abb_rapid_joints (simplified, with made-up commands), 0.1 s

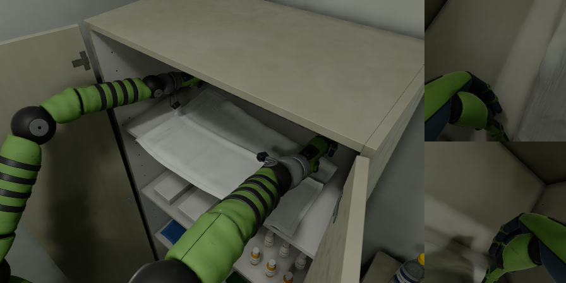R joints -24 29 -22 89 -128 21 123, 853 -250 1287, 63 -11 -77, 75 -13 64, 43, tips 15 11 146, 23 69 144, 6 69 144. L joints 2 41 4 64 -35 -5 -23, 958 296 1277, 75 24 -62, -63 54 -56, 38, tips 15 -14 147, 23 -68 144, 6 -68 143. Torso joints 535. Camera 209 -428 1924, 54 50 -68, 66 -75 -3
T_ROB_R: MoveAbsJ [-24.0,28.7,-21.5,88.5,-127.8,21.0,123.2], v10, fine, tool0;
T_ROB_R: g_MoveTo 43.4;
T_ROB_R: Set_thumb [15.0,10.6,146.2];
T_ROB_R: Set_index [22.9,69.0,144.1];
T_ROB_R: Set_middle [6.2,68.9,144.1];
T_ROB_L: MoveAbsJ [2.2,41.2,3.7,64.0,-35.0,-5.0,-22.9], v10, fine, tool0;
T_ROB_L: g_MoveTo 38.5;
T_ROB_L: Set_thumb [14.9,-14.3,146.6];
T_ROB_L: Set_index [23.1,-68.0,143.7];
T_ROB_L: Set_middle [6.4,-67.6,143.5];
Set_torso [535.2];

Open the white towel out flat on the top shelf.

T_ROB_R: MoveAbsJ [-29.0,25.6,-26.1,89.5,-116.1,18.8,112.2], v200, fine, tool0;
T_ROB_R: g_MoveTo 45.3;
T_ROB_R: Set_thumb [15.1,9.5,145.9];
T_ROB_R: Set_index [22.9,70.4,144.1];
T_ROB_R: Set_middle [6.2,70.0,144.1];
T_ROB_L: MoveAbsJ [-3.3,35.5,-3.3,70.2,-29.8,-4.7,-20.9], v300, fine, tool0;
T_ROB_L: g_MoveTo 43.9;
T_ROB_L: Set_thumb [14.9,-10.5,146.1];
T_ROB_L: Set_index [23.1,-70.8,143.7];
T_ROB_L: Set_middle [6.4,-71.2,143.5];
